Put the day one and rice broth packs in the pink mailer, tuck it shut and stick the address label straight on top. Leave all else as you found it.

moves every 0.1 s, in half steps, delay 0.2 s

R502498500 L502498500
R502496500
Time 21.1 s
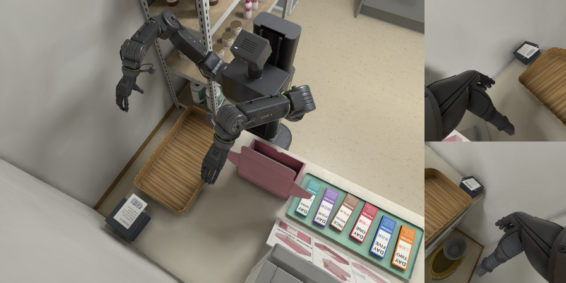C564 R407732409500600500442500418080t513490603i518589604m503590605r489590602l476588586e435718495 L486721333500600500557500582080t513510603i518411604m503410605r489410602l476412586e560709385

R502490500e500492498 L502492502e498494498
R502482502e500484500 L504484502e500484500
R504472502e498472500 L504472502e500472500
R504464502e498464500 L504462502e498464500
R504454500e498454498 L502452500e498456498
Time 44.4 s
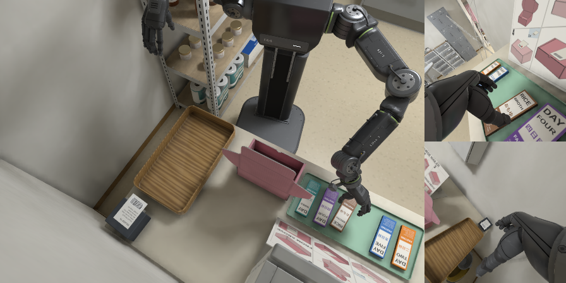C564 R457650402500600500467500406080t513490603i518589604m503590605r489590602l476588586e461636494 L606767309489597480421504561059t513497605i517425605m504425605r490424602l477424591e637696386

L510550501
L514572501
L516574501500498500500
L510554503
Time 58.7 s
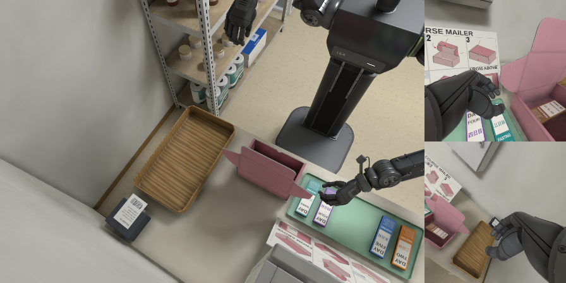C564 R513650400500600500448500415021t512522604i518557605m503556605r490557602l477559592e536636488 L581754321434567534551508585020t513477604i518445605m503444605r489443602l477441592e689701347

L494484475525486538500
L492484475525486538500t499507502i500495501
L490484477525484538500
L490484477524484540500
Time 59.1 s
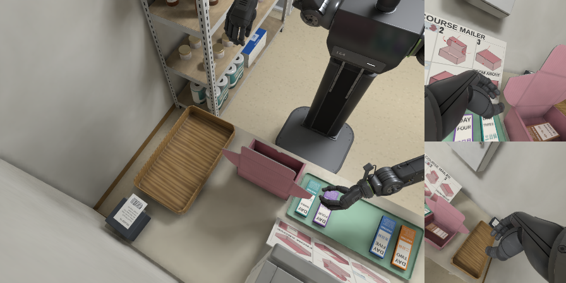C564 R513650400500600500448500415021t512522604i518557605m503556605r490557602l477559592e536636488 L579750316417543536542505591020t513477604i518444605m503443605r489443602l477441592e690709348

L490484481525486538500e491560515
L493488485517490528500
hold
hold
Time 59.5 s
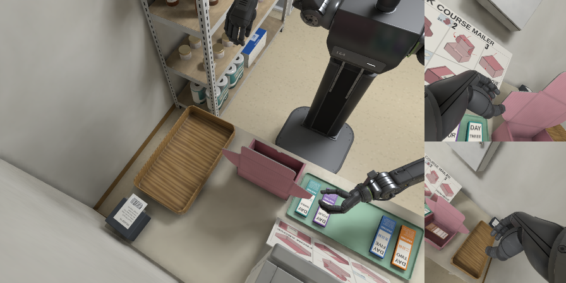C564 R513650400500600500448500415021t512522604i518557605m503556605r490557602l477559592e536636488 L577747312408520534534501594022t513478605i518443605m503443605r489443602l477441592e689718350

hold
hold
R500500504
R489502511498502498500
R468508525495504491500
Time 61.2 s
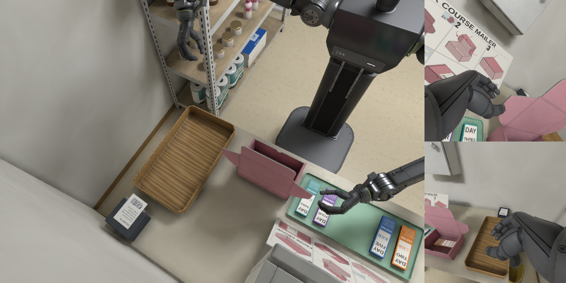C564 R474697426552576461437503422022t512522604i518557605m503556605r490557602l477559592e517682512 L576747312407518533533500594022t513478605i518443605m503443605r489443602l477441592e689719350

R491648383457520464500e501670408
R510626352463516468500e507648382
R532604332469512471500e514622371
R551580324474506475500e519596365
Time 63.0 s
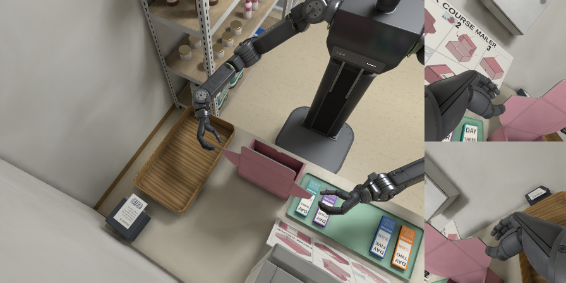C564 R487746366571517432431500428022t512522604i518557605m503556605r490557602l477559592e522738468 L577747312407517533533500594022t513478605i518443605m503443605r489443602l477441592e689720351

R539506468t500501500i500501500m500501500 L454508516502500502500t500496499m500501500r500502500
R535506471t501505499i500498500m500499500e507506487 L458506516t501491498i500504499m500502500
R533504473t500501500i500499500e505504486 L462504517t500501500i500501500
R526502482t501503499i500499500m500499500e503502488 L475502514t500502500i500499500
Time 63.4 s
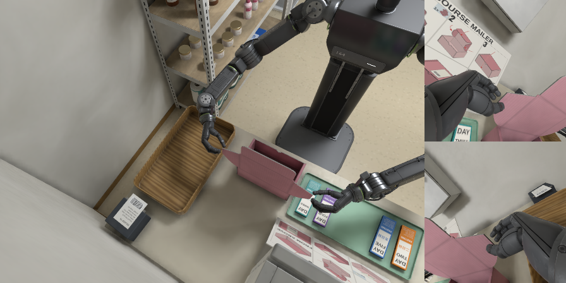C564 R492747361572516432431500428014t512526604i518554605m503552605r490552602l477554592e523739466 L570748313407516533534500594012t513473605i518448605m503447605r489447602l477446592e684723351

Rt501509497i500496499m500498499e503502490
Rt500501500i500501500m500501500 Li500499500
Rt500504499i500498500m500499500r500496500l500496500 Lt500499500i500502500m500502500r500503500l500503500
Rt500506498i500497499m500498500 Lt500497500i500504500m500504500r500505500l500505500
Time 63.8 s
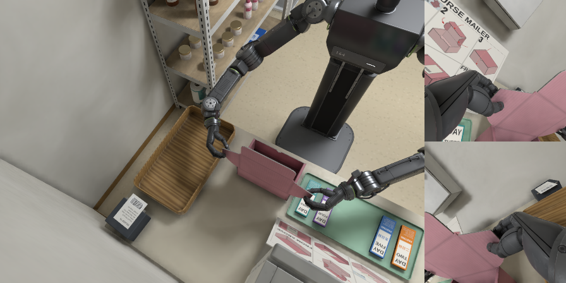C564 R496748358572516432431500428009t513531603i518552605m503552605r490552602l477554592e524740465 L565749315407516533534500594011t513472604i518449605m503448605r489448602l477446592e680727352

Rt501513495i500493498m500496499l500496500 Li500504500m500505500r500505500l500505500
Rt500494502i500500501m500499501r500498500l500497500 Lt500497500i500504500m500505500r500506500l500505500
Ri500504502m500497501r500499499l500494500 Lt500497500i500505500m500505500r500506500l500505500
Rt500497501i500502500m500501500r500498499l500499500 Lt500497500i500505500m500505500l500505500
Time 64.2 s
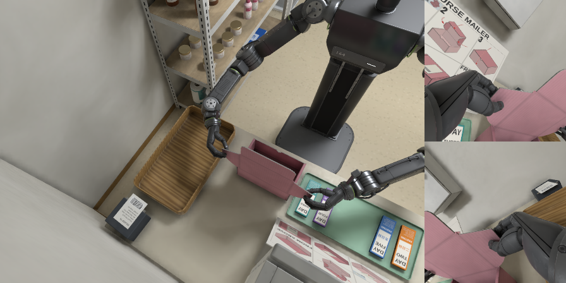C564 R496748357572516432431500428001t513536602i518549604m503550604r489549603l477550592e524740465 L565749315407516533534500594006t513470604i518451605m503452605r489452602l477450592e680727352

Rt501510497i500495498m500497498r500498499l500499500 Lt500501500i500505500r500501499
Rt502518493i499491497m500496498 Lt500494498i500502499m500501499r501503499l500504500
Lt501487495i499504497m500501498
Rt501512495r500497499 Lt502482493i499507496m501502498
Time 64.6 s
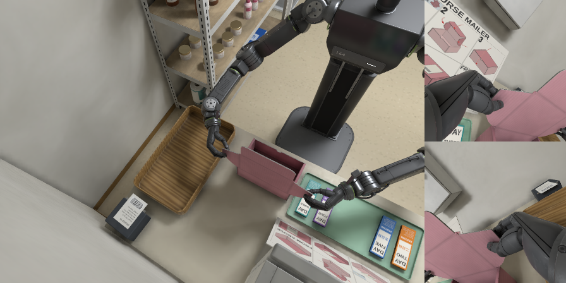C564 R496748357572516432431500428004t513533603i518550604m503549604r489548602l477547592e524740465 L565749315407516533534500594001t513470605i518456606m503456606r489456603l477456592e680727352

Ri500495498 Lm501503498r500503499
Lt502484494i500509496m501505498r500504498l500501500
Ri500494498m500496498r501497499l501499500
hold
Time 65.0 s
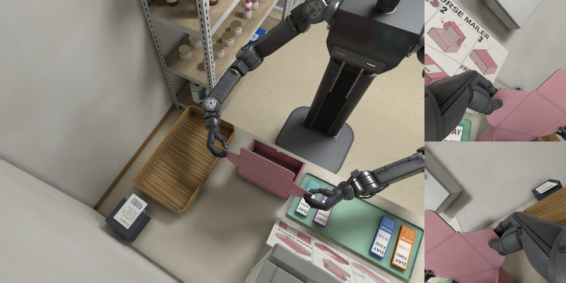C564 R496748357572516432431500428000t513536603i517547604m503548605r489548602l476547592e524740465 L565749315407516533534500594000t513467604i517456605m504456605r489456603l477458592e680727352

hold
Rt501512495
Rr500498499 L504498502
hold
L504496504
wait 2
L504498502
hold
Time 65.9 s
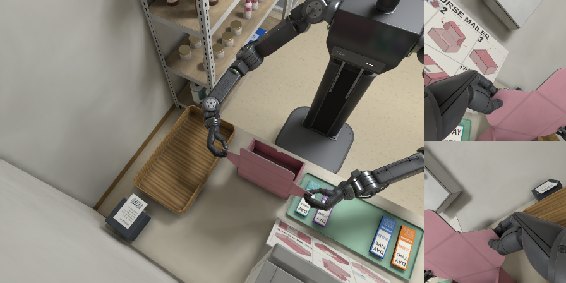C564 R496748357572516432431500428000t513536603i517547604m503547604r489548602l477546592e524740465 L565748315407516533534500594000t513467604i518457605m504456605r489456603l477459592e680727353

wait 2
Le498502502
Le498508504
hold
Le498510504
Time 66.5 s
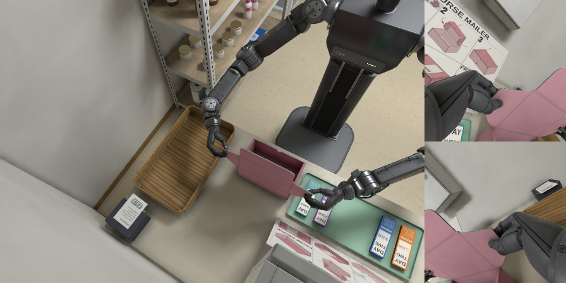C564 R496748357572516432431500428000t513536603i517547604m503547604r489548602l477546592e524740465 L565749315407516533534500594000t513467604i518457605m504456605r489456603l477459592e680728353

hold
Le497510506
hold
R502498502500502500500
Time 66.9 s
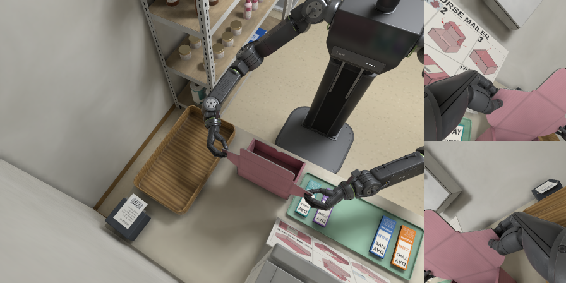C564 R496748357572516432431500428000t513536603i517547604m503547604r489548602l477546592e524740465 L565748315407516533534500594000t513467604i518457605m504456605r489456603l477459592e680729353

R505500507500514500500 L505498509500488500500
R509500513500528500500 L506498517500472500500e509558535
R514498519500538500500 L510498523500462500500
R518498520500542500500 L510496525500456502500
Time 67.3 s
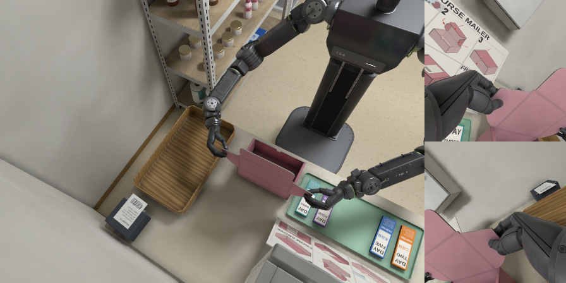C564 R496748358567516428427500432000t513536603i517547604m503547604r489548602l477546592e524741469 L565749316406516528529500596000t513467604i518457605m504456605r489456603l477459592e681734356

R523496514500538500500e462446561 L508498523500458502500
R529492509496532502500e442404541 L506500523500462502500
R527494513496530500500t500511496m501495498e434376520 L506498523500466502500i499508497r501505498
R524498520496536500500e445384507 L503498528500464502500
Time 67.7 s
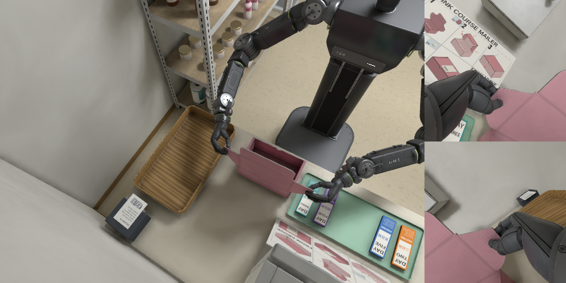C564 R498748359549517414413500450000t513537602i517548604m503548604r489549602l477546592e519734479 L567749319402517505506500600000t513467604i518456605m504456605r489456603l477459592e682746365

R522504526500542498500t501509496i500492497 L499498534500460502500
R524506524504546498500 L496498538500456502500i498510495m500506497
R531506517504546498500 L494498538502456502500e440550567
R535504511504542498500 L494500538502458502500e438540562
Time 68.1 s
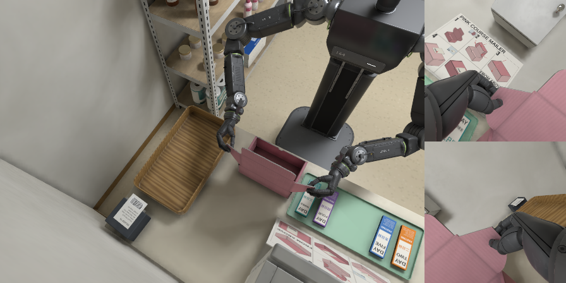C564 R501747362532514406406499467000t513537602i517548604m504548605r489549602l477546592e513721481 L568748322402516487487501599000t513466604i519456606m504456605r489456603l477459592e679753372

R538502506502538500500 L493500535502460502500e439530555
R540500502502532500500 L491502533500466500500e444522545
R540502500500526500500 L487500533500472500500e449512533
R543502496500520498500 L483502533500478500500e453508526
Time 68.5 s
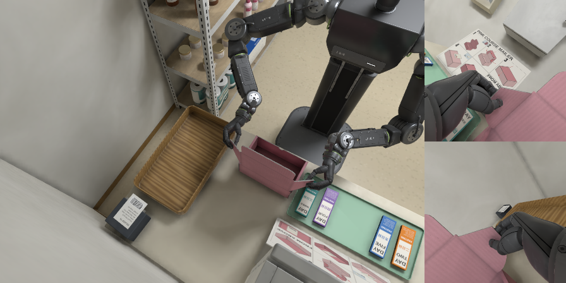C564 R505748365507515401400499493000t513537602i517548604m504548605r489549602l477546592e512720478 L567748327409516462462501592000t513466604i517456605m504456605r489456603l477459592e668761384

R541502494500516498500 L481500534502484502500
R541500490500514500500 L481500530502490500500
R535500489500512500500 L481500526t501488495i500507497m500504498
R531500489500514500500 L486498521500504500500t500495498i500503499m500501499r500501500
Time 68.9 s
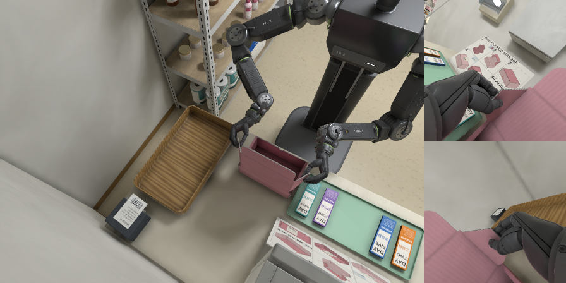C564 R510748365497515401400500503000t514537602i517548604m504548605r489548602l477546592e513723475 L565748331413515453452501588000t513467604i517456605m504456605r489457602l477459592e663762388

R525500490498516500500 L490496517500514500500t500500499i500499500m500499500r500499500
R521500492498522500500e523540468 L495496516500524502500t500500499i500499500m500498500r500497500l500498500
R519500494496526500500e531554469 L499496512500530500500t500501500i500498500m500498501r500497500l500497500
R519500492496530500500e553584471 L501498510500536500500t500501500i500498500m500498500r500497500l500497500
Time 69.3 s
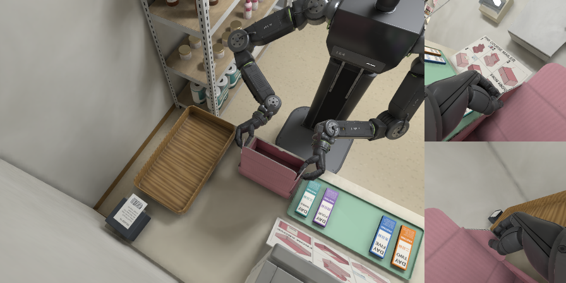C564 R514748364486514402401499514000t514536603i517548604m504547604r490547602l477546592e516727469 L563748335411516457456500590002t513469604i517454605m504455605r489456602l477459592e662763389

R521500490496532502500e587620476 L503498510500538500500t500504500i500495499m500495500r500494500l499494500
R519502492496536502500e616640479 L503498512500540500500t500511500i500489499m500488500r500489500l500486500
R514504497496536502500r500499500e633634478 L503500512500540500500t500512500i500488499m500489499r501491500l500485500
R510504503496536500500e629608472 L503500512500542500500t500507500i500490499m499489499r500492500
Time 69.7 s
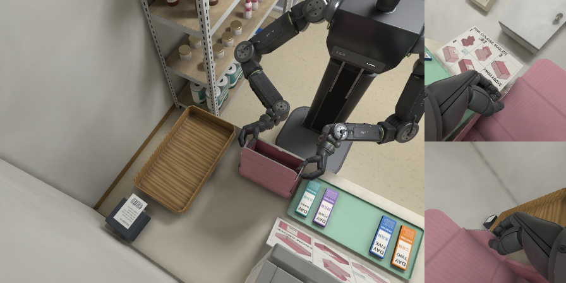C564 R516748362470512405405499530000t513536603i517547604m504547604r490547601l477546592e527744466 L562748337404516475475500597014t513474604i517447605m504448605r489450602l476452592e670761384

R508506503496534500500e618580467 L501500512500540500500t500501500i500494500m499493499r500495500l500494500
R506504503498524500500e585550472 L501500508500530500500
Lm500502500
Li501502500m500504501
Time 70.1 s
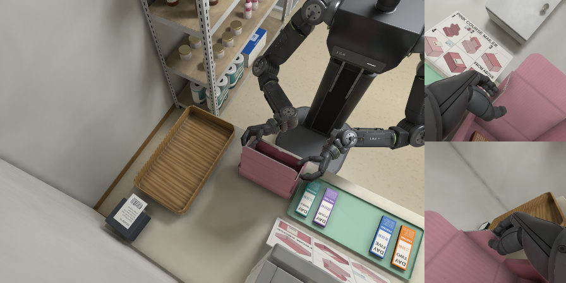C564 R517748363454511412411500546000t513536603i517547604m504547604r489548602l477546592e542757463 L562748339401516495495500600032t513481604i517436604m503437604r489442602l477440592e676758378

Li501504500m500505501
Li500505500
Li500504501m500504500
Li500503501m501504500
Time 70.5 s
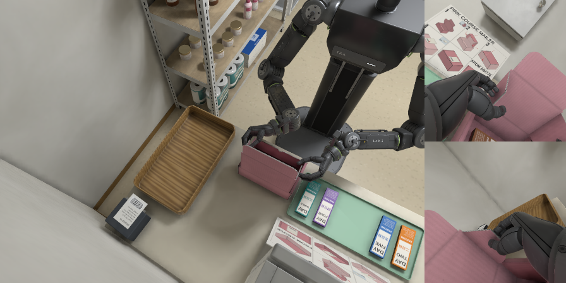C564 R517749363451511413413500549000t513536603i517547604m504547604r489548602l477546592e548760461 L562748340401516499499500600028t513480604i518438605m503440605r489441602l477440592e678756376

Li500503500
Li500503500m500501500
R504500498500504500500 Lm500500499
R508500497498508500500e532512483 L502498502i500503500m500499500
R512504499498510502500e548520482 L504504504
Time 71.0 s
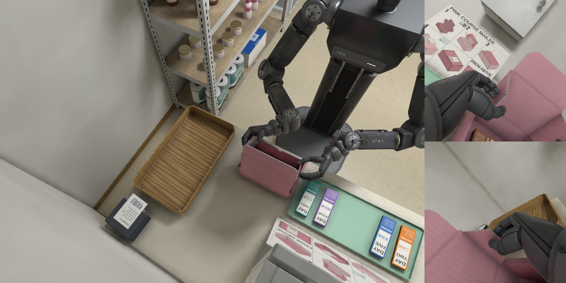C564 R517749363451511413413500549000t513536603i517547604m504547604r489548602l477546592e548760461 L563748339401516499499500600026t513480604i518441606m504443605r489441602l477440592e678756376

R516512505498508502500e551522495 L509512511498500502500
R519518516e541520508 L512520519
R516524520498502502500e533518517 L514526523i499502499
R514526521e530518521 L512530525498500502500i499501499
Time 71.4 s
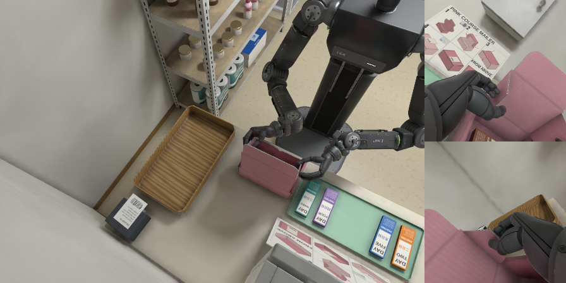C564 R519750363447510416415499553000t513536603i517547604m504547604r489548602l477546592e555763459 L563749340401516499499501600025t513480604i518442606m504442605r489441602l477440592e679757378

R512530521496500502500e530516521 L510532521
R512530519e530516521 L510534519496500502500
R512534519t499510496m500494497e528514521 L510534517
R509530515498500500500e525512516 L507530515498500502500
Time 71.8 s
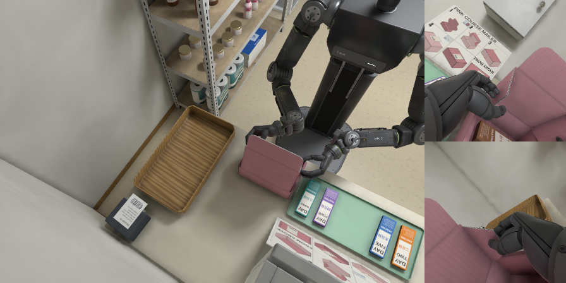C564 R521753366446508416416499554000t514536603i518547604m504548605r489548602l477546592e560766463 L565754344401515499499502600025t513480604i517443605m504442605r489441602l477440592e681760383

R507520509 L503520510i501500500
R504512504
Li501499500
hold
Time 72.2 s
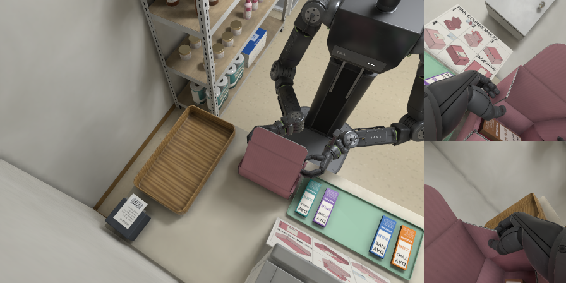C564 R522757369446506416416500554000t514536603i517547604m504547605r489548602l477546592e563767466 L567759346401514499499503600025t513480604i518442605m504442605r489441602l477440592e682762387

hold
Li500499501
L502496500t500503500i500496501m500497500r500497500l500497500
L522488498t500508500i500490501m500491500r500491500l500491500
L547474494498502498500t500513500i499483499m500486499r501489500l500486500
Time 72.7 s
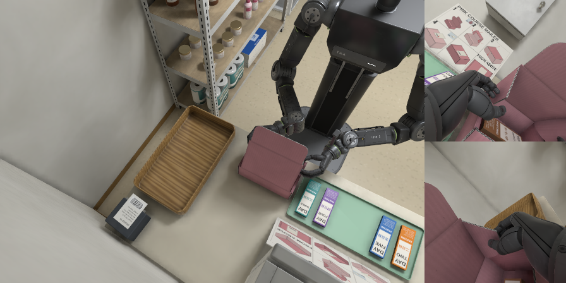C564 R522758369446506416416500554000t514536603i517547604m503547605r489548602l478546592e563767466 L567759346401514499499503600026t513480604i518441605m504442605r489441602l477440592e682762387

L564446498495504493500t500515500i499479498m500485500r501487500l500485498e573460455
R500502500500500500500 L570420503491506485500i500489499m500489500r500489500l500491498e579436431
R502504500498500502500 L555390509486508475500i500497500e563412405
R502508502494500501500e514504501 L535370513483510466500i500503501e534396393
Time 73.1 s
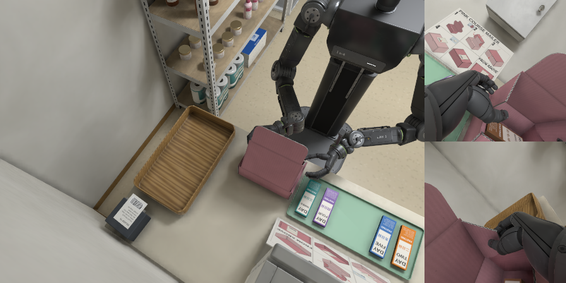C564 R522758369446506416416500554000t514536603i517547604m504547604r489548602l478546592e563767466 L574754345401516499500504600056t513494604i517422605m504427605r490428603l477424591e691757381

R502510502494500503500e520506502 L503360514480514458500
R502512504492500503500t498510496l498500500e524508502 L471360511478514454500
R502516504492500503500e516506503 L437370506477516450500
R502516504490500503500l494500500e510504505 L409382504475518445500
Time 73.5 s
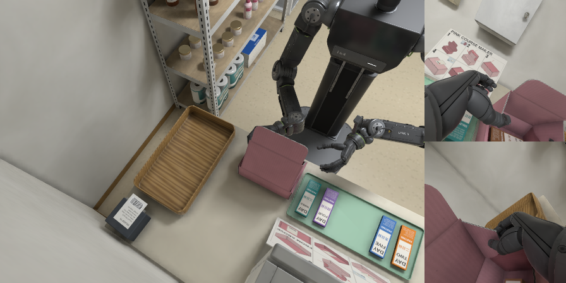C564 R523758369446504416416500554000t514536603i517547604m503547604r489547602l479546592e565768466 L580736347405531502505512599062t513498604i517423605m504423605r489423602l477425591e695745368

R502518504t501513495i500494498m500496499r500498499l496500500e506502505 L385402503473518443500
R500518502492500501500 L369422506471520441500
L358450511472520439500e333370476
R500516502t501513494i499493497l492499501 L354474516470520437500e342352495
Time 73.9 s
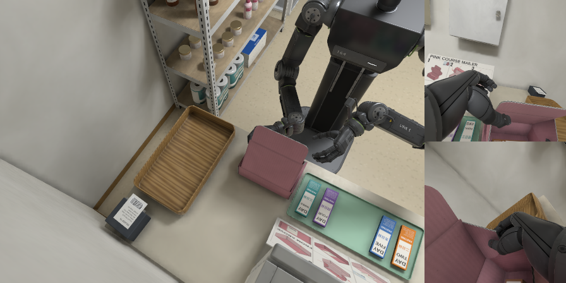C564 R523758369446501416416499554000t514536603i518548604m503548605r489547602l484546591e566768466 L565716347421561504521523595062t513498604i517423605m504423605r489423602l477425591e669722350

L357500525470518439500e352344516
Re502502502 L362518531471516443500e355356543
L373530548478512458500e364398562
L384532561486506475500
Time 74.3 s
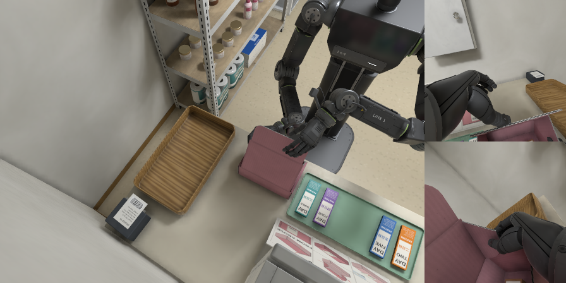C564 R523758369446501416416498554000t514537603i517548604m503548605r489548602l486545591e567768466 L542714350447585499541527587062t513498604i517423605m504423605r489423602l477425591e643698352

L417524554493504489500
hold
hold
hold
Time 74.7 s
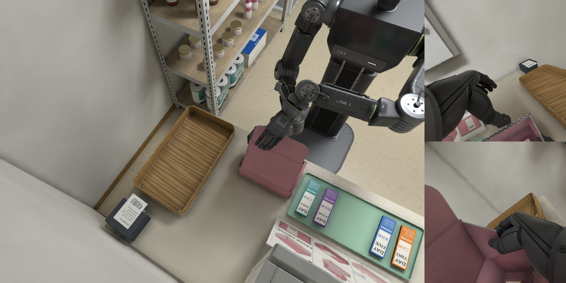C564 R523758369446501416416499554000t514537603i517548604m503548605r489548602l486544591e567767466 L525718359461592494549526583062t513498604i517423605m504423605r489423602l477425591e627692361

Lt499501500
hold
hold
hold
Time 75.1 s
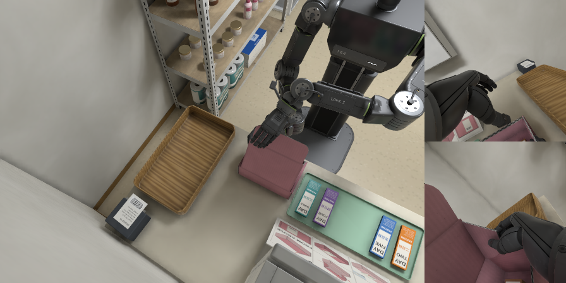C564 R523758369446501416416498554000t514537603i517548604m503548605r489548602l486544591e567767466 L524719360460592494549527583062t513498604i517423605m504423605r489423602l477425591e627692362

L496504498t500501500
L494504497
hold
Lt500501500
hold
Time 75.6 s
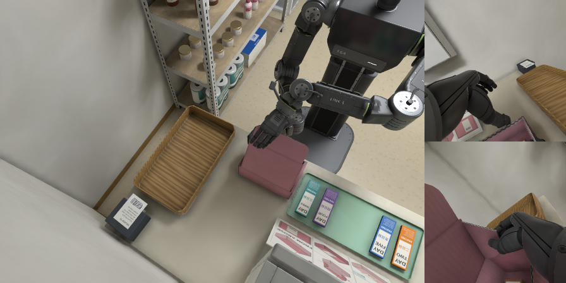C564 R523758369446501416416498554000t514537603i517548604m503548605r489548602l486544591e567767466 L524719359460592494549526583062t512498604i517423605m504423605r489423602l477424591e626692362

Lt501500500
Lt501500500
L500502500
R500512502 L503510506504498496500e498492502
R500508502e500508500 L509520515509498495500e500486500
L512528521511498493500t499500500e500488500
L514534525t499501500e502498498
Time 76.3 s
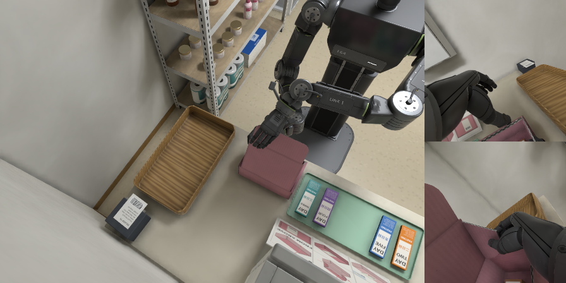C564 R523758369446501416416499554000t514537603i517548604m503548605r489548602l486544591e567767466 L524720360461592495549525583062t513498604i517423605m504423605r489423602l477424591e626692362

R500508500 L512540523506500497500
L512550521t499500500i500501500m500502500r500501500l500502500
L508558517t499497500i500504500m500505500r500504500l500505500
L507566513t499497500l500505500
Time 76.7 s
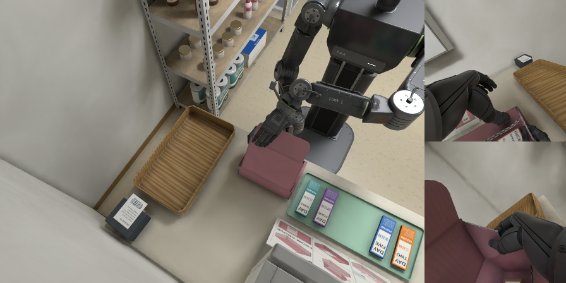C564 R523758370446501416416499554000t513537603i517548604m503548605r489548602l486544591e567769466 L526725364463593499549520585057t514493605i517423605m504423605r489423602l477424591e627691362

L502568502502500498500t499497500i500504500m500505500r500504500l499501499
L496570496504500496500i500504500m500505500r500505500l499499499
L491566487509500495500i500504500r500505500l499497498
L490564481513500491500t499498500i500501500m500501500l499498498
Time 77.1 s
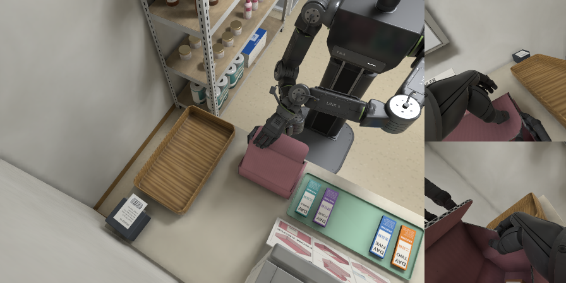C564 R523758369446501416416499554000t513537603i517548604m503548605r489548602l486544591e567769466 L527735366464593501549518585050t514491605i517428605m504429605r489427602l478432593e627696361

L486562475515500491500t500491500i500503500m500501500e487526513
L485558470515500491500t500486498i500506499m500503499e487522515
L486544475513500493500t499492499i500504500m500503499l499503499
L491528485t499496500i500501500m500502500
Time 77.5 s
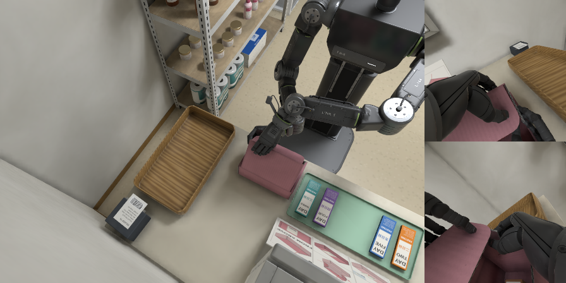C564 R523758369446501416416499554000t513537603i517548604m503548605r489548602l486544591e567769466 L526744363469595508550510586044t514488605i517431605m504431605r489431602l477431592e626702363

Lt498500500l500503500
Lt499501500i500499500
Lt499501500i500498500m500501500
Lt499501500i500498500
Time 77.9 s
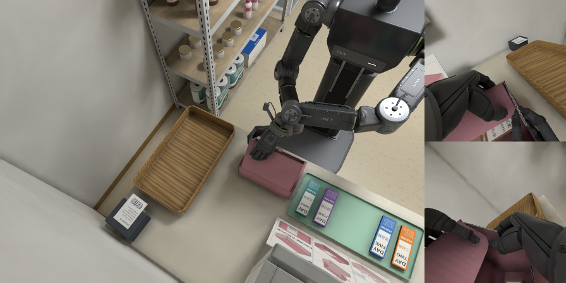C564 R523758369446501416416499554000t513537603i517548604m503548605r489548602l485544591e567768466 L524748361471595512551505586040t514485604i517433605m504432605r489431602l477434591e624703364

Lt499501500m499500500
hold
Li500499500
hold
